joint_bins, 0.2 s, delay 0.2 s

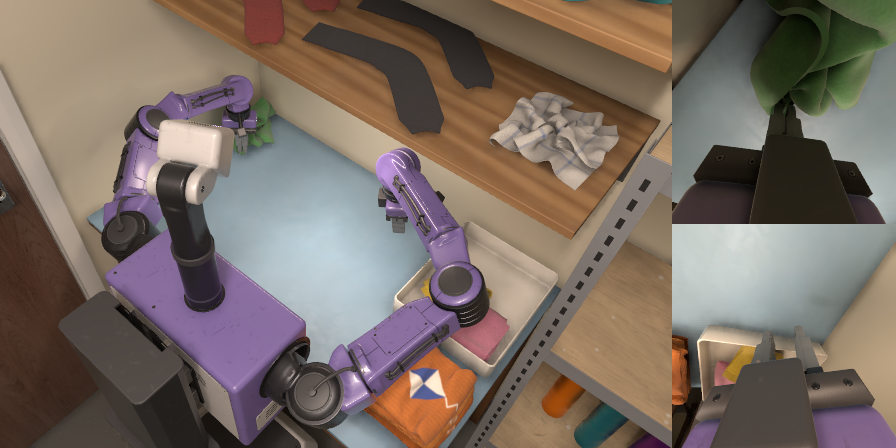R joints 112 23 74 85 -51 -96 -31, 570 -68 147, 20 -3 -98, 85 50 16, 30. L joints 107 48 42 51 -33 -84 58, 594 511 16, 0 1 -100, 65 -76 0, 5. Torso joints 641. Base. Camera -241 -493 1189, 51 39 -76, 64 -77 4

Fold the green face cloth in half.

129 129 128 130 128 128 129 82 134 131 127 134 128 125 130 17 128 128 128 128
